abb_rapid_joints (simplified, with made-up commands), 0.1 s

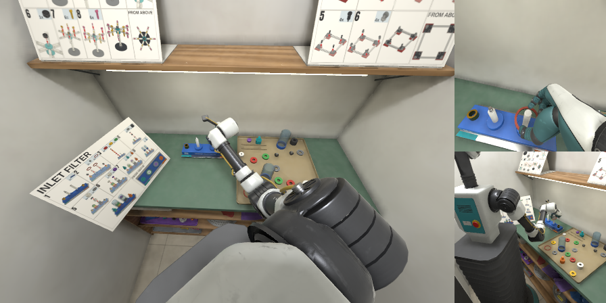R joints 17 17 91 4 -65 59, 571 -356 131, 34 32 -89, 66 -75 -1, 26, tips 15 17 124, 15 70 125, 6 45 65, -10 42 58, -21 41 53. Torso joints 442. Base. Head -38 50. Camera 53 -51 720, 50 -39 -77, -62 -79 0
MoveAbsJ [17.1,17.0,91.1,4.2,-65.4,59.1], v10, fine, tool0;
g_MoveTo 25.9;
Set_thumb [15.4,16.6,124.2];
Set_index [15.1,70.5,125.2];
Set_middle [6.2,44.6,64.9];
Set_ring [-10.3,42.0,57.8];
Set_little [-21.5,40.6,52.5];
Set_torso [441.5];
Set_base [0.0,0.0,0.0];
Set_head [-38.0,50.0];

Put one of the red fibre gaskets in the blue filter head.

MoveAbsJ [14.9,16.8,87.5,4.6,-58.4,60.0], v200, fine, tool0;
g_MoveTo 10.9;
Set_thumb [15.6,22.5,123.5];
Set_index [15.7,65.4,124.3];
Set_middle [6.3,44.7,65.0];
Set_ring [-10.5,42.3,57.7];
Set_little [-20.7,39.8,53.2];
Set_base [0.0,0.1,0.0];
